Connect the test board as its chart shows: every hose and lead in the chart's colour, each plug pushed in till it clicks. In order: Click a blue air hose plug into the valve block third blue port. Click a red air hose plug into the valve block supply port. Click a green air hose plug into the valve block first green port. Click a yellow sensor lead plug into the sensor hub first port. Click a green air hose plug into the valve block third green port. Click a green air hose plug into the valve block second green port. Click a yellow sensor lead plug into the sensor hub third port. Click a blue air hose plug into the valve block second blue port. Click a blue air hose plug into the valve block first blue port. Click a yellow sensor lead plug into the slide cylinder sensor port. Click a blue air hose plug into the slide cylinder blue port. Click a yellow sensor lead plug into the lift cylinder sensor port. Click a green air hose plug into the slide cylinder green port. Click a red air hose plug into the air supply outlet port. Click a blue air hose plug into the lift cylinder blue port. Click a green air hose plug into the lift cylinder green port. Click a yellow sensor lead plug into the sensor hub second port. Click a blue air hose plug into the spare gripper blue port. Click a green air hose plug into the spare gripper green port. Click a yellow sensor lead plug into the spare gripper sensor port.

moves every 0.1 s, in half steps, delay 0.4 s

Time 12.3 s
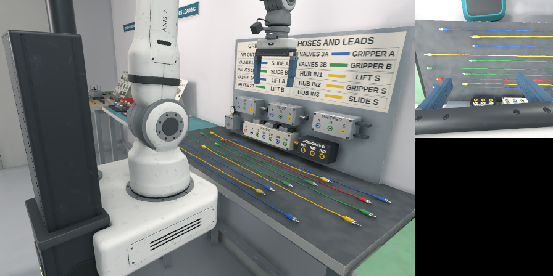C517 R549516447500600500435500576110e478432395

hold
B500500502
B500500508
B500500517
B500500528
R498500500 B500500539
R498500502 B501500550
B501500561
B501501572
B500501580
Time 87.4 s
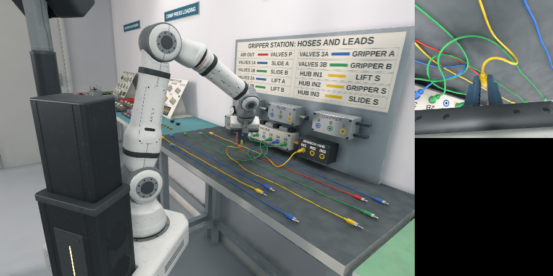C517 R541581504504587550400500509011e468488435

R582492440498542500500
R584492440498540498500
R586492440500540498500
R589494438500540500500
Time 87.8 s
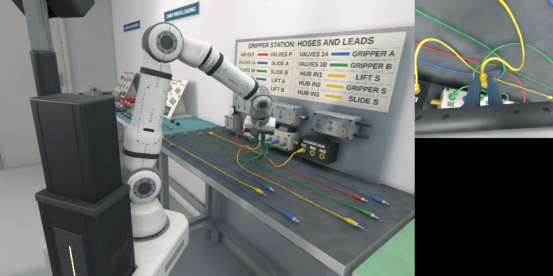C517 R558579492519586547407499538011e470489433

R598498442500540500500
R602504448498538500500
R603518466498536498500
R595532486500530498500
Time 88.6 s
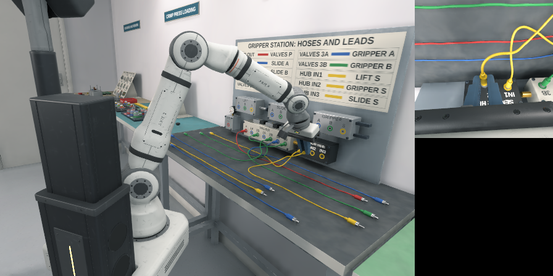C517 R597580471540587530441500581011e491495434

R498500502500500500500
hold
hold
R506498506
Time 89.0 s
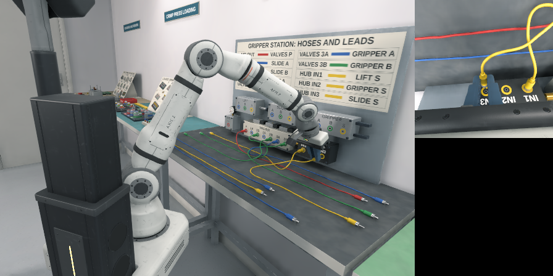C517 R603585472542586528444500583011e497498436

R512496509500500502500
R513498511
R510498508
R508498506
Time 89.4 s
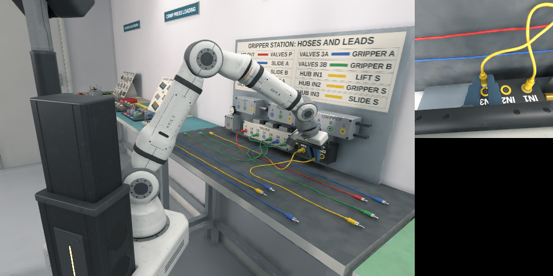C517 R603585473542586528444500583011e497499436

R508500506
R512500509
R517500513
R521500517
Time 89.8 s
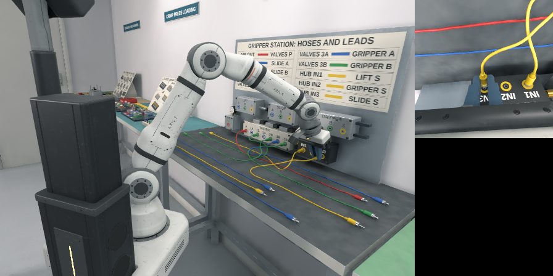C517 R606585475541587528444500583011e499500437

R521500517
R521500515
R513500511
R506500506
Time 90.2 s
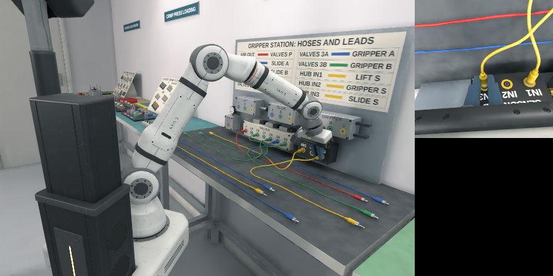C517 R608585476540587527444500583011e502501438

R500500502
R498500500
hold
hold
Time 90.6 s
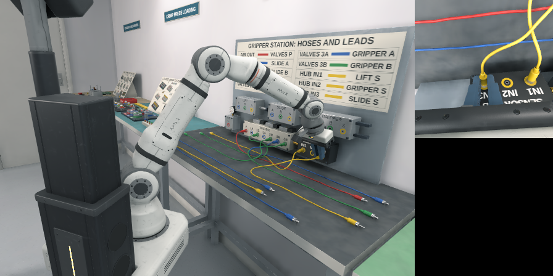C517 R608585476540588527444500583011e502502439

R500498502500500500510
hold
hold
hold
hold
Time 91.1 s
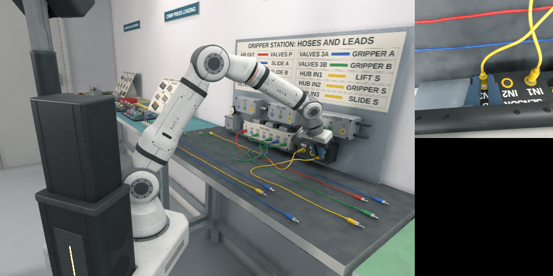C517 R608585476541587528444500583011e501501438

R498498498
R488482491500502500500
R473466479500506500500
R459458470500518500500
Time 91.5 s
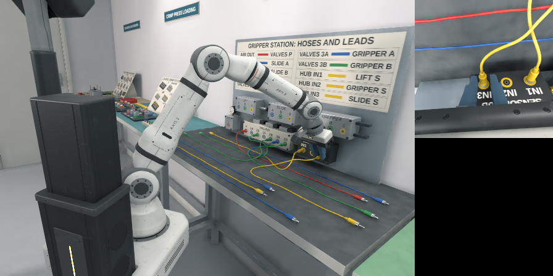C517 R608585477541587528444500583021e501501438

R450464464500532500500
R448472464500538500500
R448480462498540500500
R452490464498540500500
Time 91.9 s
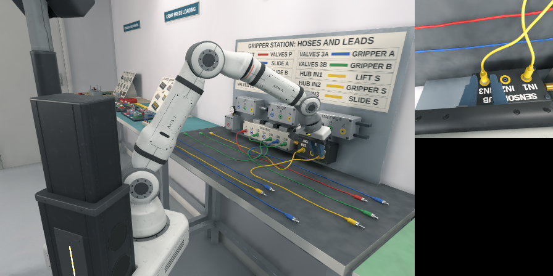C517 R603579473543587526449500586021e495497436

R452496466500540502500
R452498466500540502500
R452500466500540500500
R453504468498540500500
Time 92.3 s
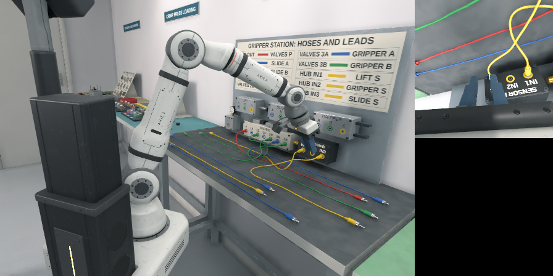C517 R592575465549587512475500597021e482492434

R455506468498540502500
R457506468500540502500
R455506468500540500500
R453508470500540500500
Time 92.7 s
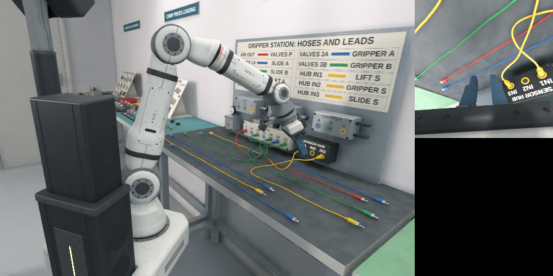C517 R582575458550587498504500600021e473489432

R453510470500540500500
R453512468500540500500
R453512468498540500500
R453516468498540502500
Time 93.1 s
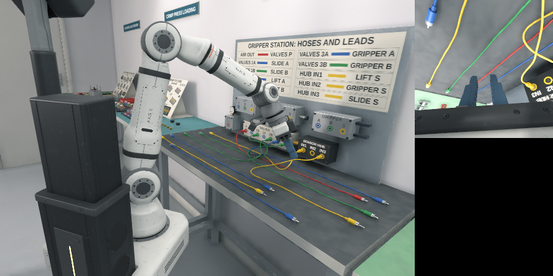C517 R573577451547587484533500595021e467488431

R451522468500540502500
R451528468500538500500
R453536470500538500500
R463546476500534500500
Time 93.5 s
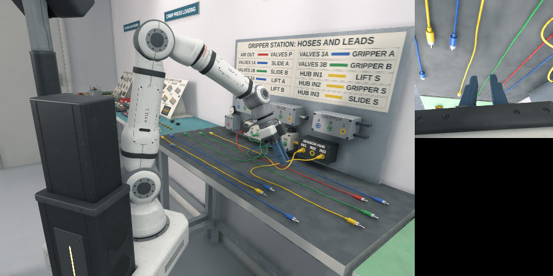C517 R563579444540587471558500581021e463488430

R475550483500528502500
R486534493500516502500
hold
hold
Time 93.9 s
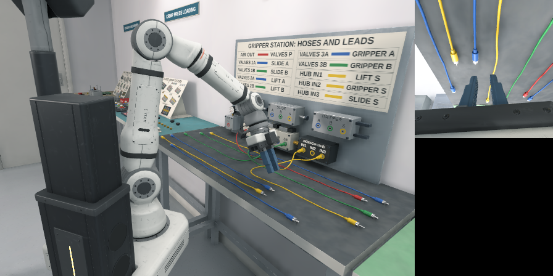C517 R553587438531587461578500562021e464488431

hold
R502518500498500498500
R502534500
R500538500
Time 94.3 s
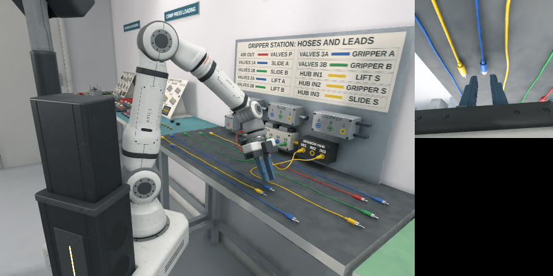C517 R552591437528587459582500557021e466488432

R500528500
R498516500
hold
R500500500
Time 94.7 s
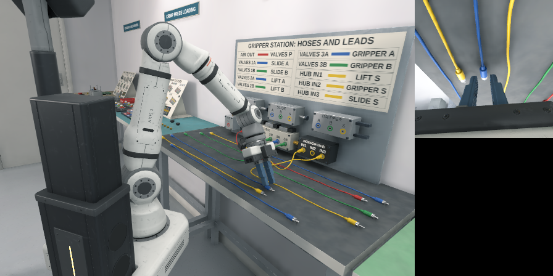C517 R552597437528586458582500557021e470489433

R500500500500500500479
hold
hold
hold
hold
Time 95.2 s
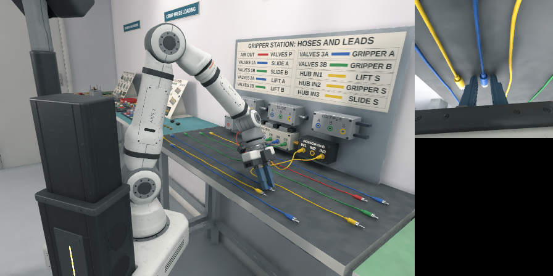C517 R552599437529586458582500557021e471489434

hold
hold
hold
R500478510500498500500
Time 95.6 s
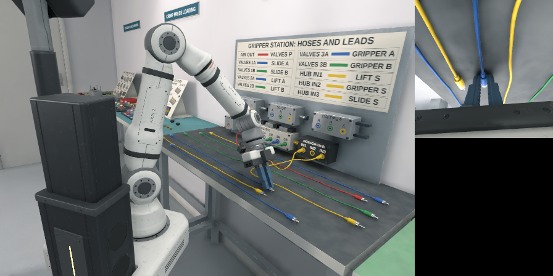C517 R552599437529586458582500557011e471489434

R501458524500492500500
R500448550500480500500
R501452574500468500500
R502458586500462500500
R500468586502462502500
R500478582502462502500
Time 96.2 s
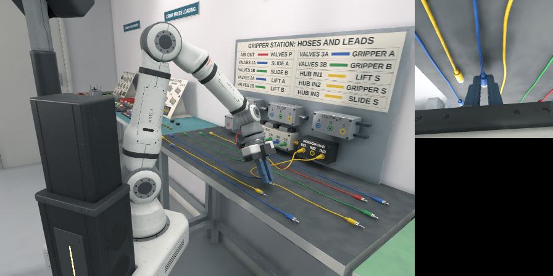C517 R552592442531586460578500562011e466488433

R501482580500460500500
R501484578500460500500
R499486578502462500500
R499488576502462500500
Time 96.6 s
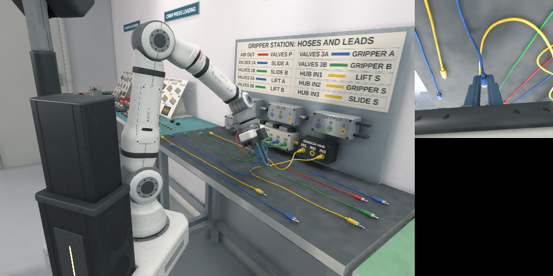C517 R552585460541586470558500581011e463488433

R501488576500462500500
R501490574500462500500
R501490574502462500500
R499490574502460502500
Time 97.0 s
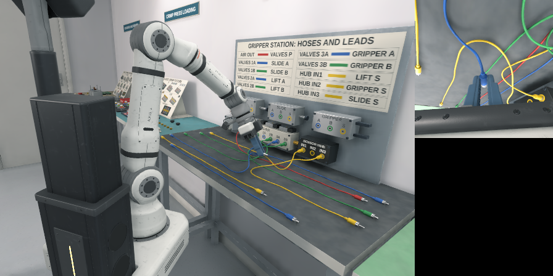C517 R552581477548586483533500594011e462488435

R499490576500460500500
R501492576500462500500
R501492578502462500500
R503492580502462500500
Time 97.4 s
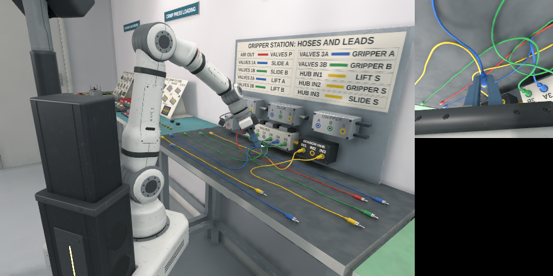C517 R552579492550587497505500600011e463488437

R506494582500462500500
R510498586500462500500
R516504587502462500500
R526518583502462500500
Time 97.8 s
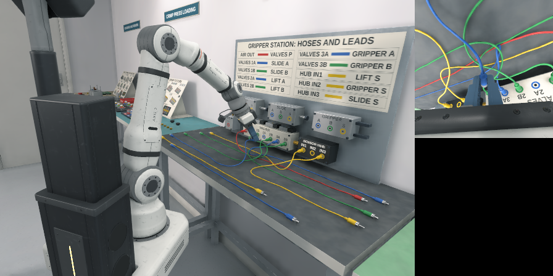C517 R552578509549586511478500597011e466489442

R535532573500466500500
R536538552500478500500
R527536533
R515520513
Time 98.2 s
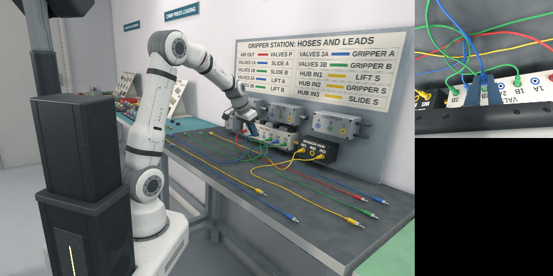C517 R556579527544587524452501588011e473492450

hold
hold
hold
R506498504502500502500
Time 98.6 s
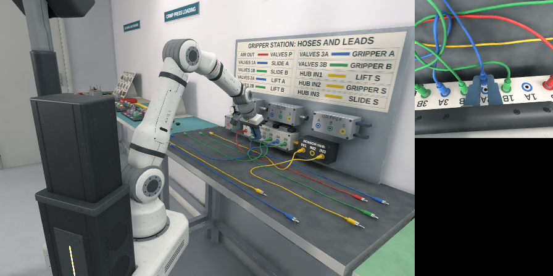C517 R562585535541587528443501582011e481497457

R510496508
R512496507
R508498506
R508498506
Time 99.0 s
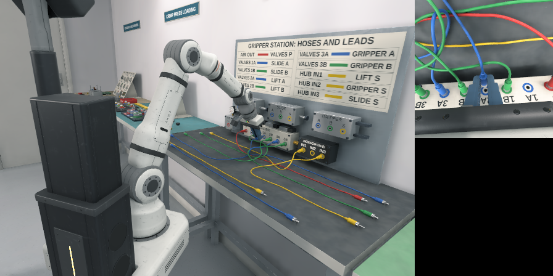C517 R562585535541587528443500582011e481497457

R508500506
R512500507
R516500509
R520500511
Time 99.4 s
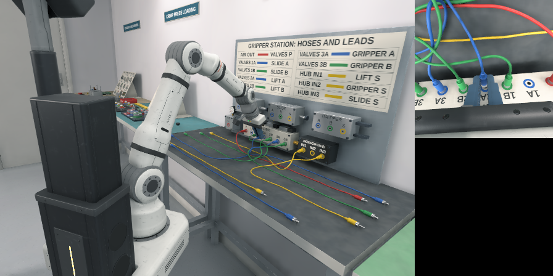C517 R564585537540587529443499582011e483498459

R523500513
hold
hold
R508500504
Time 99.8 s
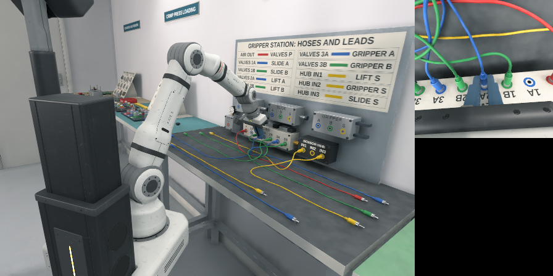C517 R565585538539588528443499582011e484499460

R500500498
hold
hold
R500500498500500500510
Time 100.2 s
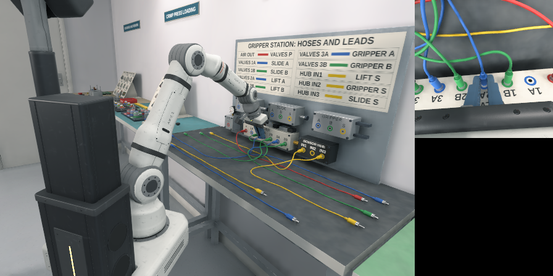C517 R566585538540587528443499582011e484499460

R500498498500500500505
hold
hold
R500500500500500500505
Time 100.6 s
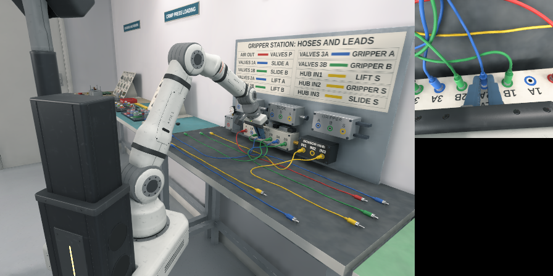C517 R566585538541587529443499582011e484499460

hold
hold
hold
R498498500
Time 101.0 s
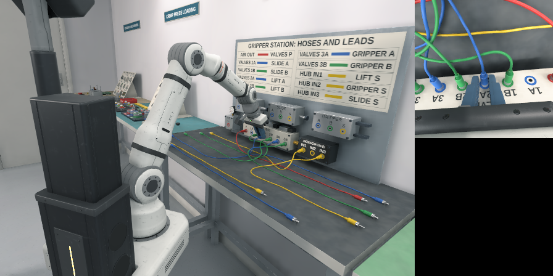C517 R566585538541587529443499582016e484499460

R486484493
R469468485500496500500
R443454480500484500500
R421456479500472500500
R407468482500466500500
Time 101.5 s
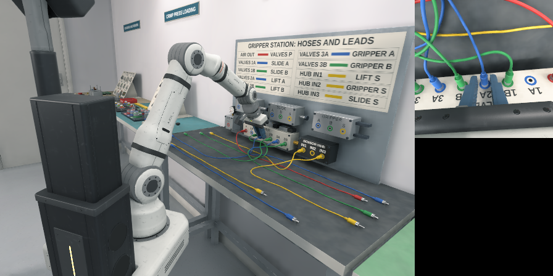C517 R566584538541587529443499582021e483498459

R405482488500462500500
R408494498500462500500
R410498502500462500500
R412502506500462502500
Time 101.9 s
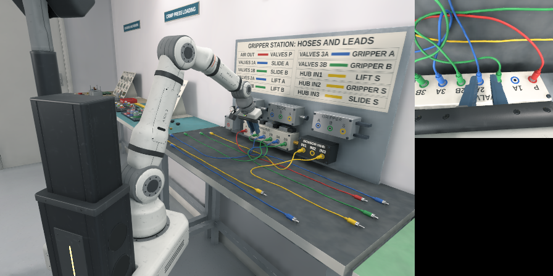C517 R552576534537586534432499574021e472492449

R414504506500462502500
R416506508500462502500
R418504508500462500500
R420506507500462500500
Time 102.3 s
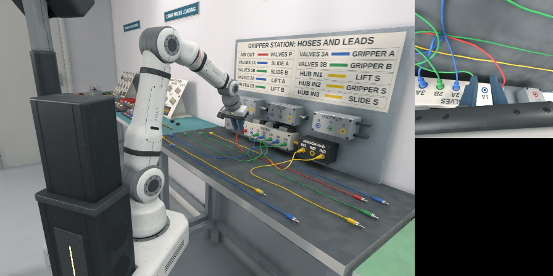C517 R533575533527586543415500552021e464489441

R420506507500462500500
R420508509500462502500
R420508509500462502500
R418508510500462502500
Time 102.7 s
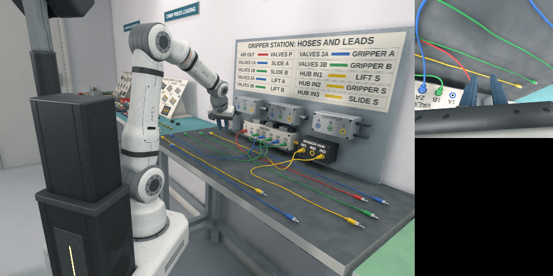C517 R516576535514586549404500527021e459488437

R416508510500464500500
R416510510500464500500
R414514508500462500500
R412516508500462502500
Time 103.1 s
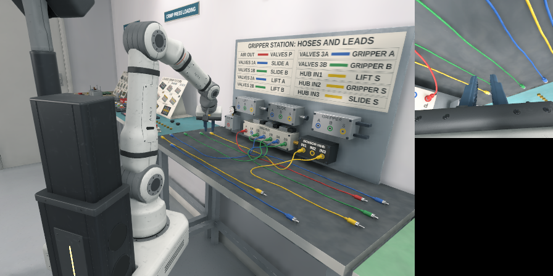C517 R499578536500586550400500500021e457487435

R410520510500462502500
R408528510500462502500
R412536508500466500500
R434544505500472500500
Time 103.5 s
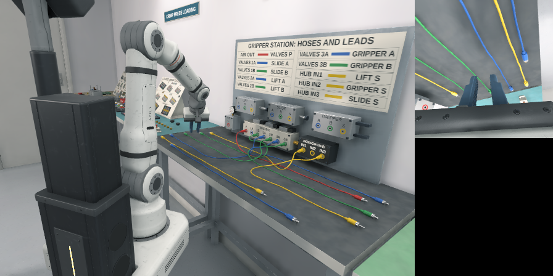C517 R481580538487586549404500473021e455487436

R458544504500480500500
R482530503
R494510500
hold
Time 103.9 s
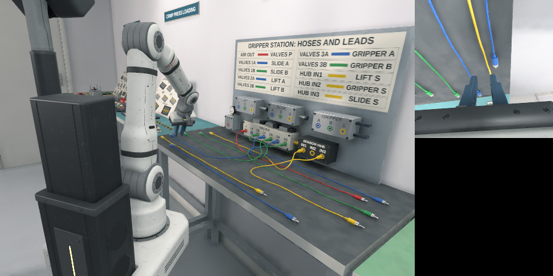C517 R462587540475587543414500449021e455488441

hold
R498512498500498502500
R496524494
R498528496
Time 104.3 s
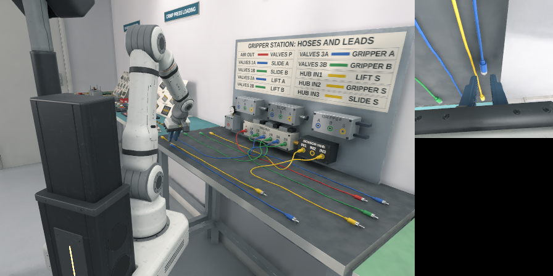C517 R459592540472587542417500444021e456488443

R500522498
hold
hold
hold
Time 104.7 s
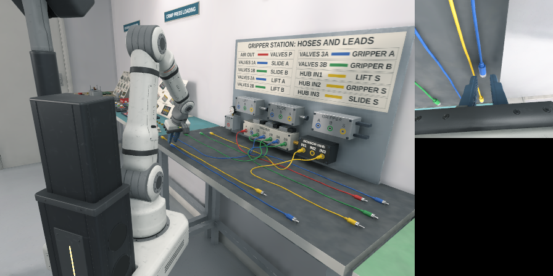C517 R458595540471586541418500443021e456489445

R500500500500500500495
hold
hold
hold
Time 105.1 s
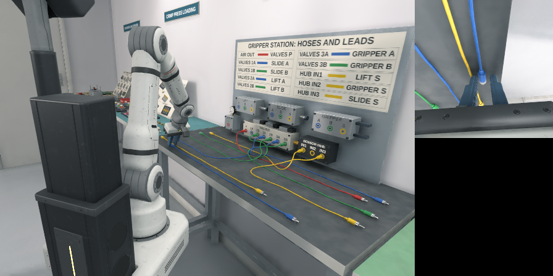C517 R458597540471586541418500443021e457489446

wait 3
R498502500
R498506500
R500510500
R500508498
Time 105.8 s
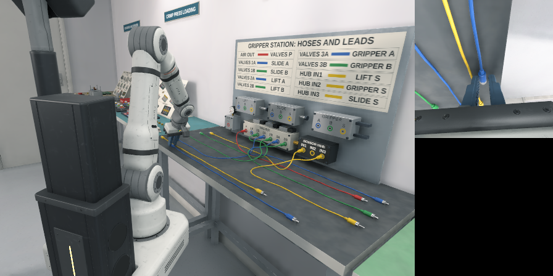C517 R458597540471586541418499443016e457489446

R500504498
hold
hold
R500500500500500500484
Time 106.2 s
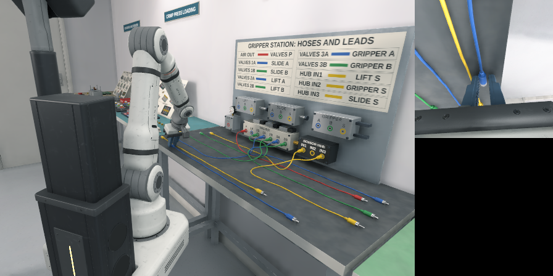C517 R458599540471586541418499443016e457489447

hold
hold
hold
hold
